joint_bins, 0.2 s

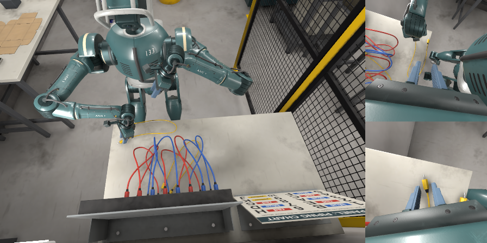R joints 90 25 -109 118 73 -96 159, 374 -133 26, 18 -36 -91, -90 -44 0, 28. L joints 84 44 -49 138 109 -87 12, 270 64 263, 5 -51 -86, -100 -8 -1, 28. Torso joints 383. Base. Camera 785 173 887, -49 1 -87, 7 100 -2

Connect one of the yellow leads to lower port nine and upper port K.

130 128 122 127 126 134 128 65 129 128 128 127 129 128 128 65 127 128 128 128
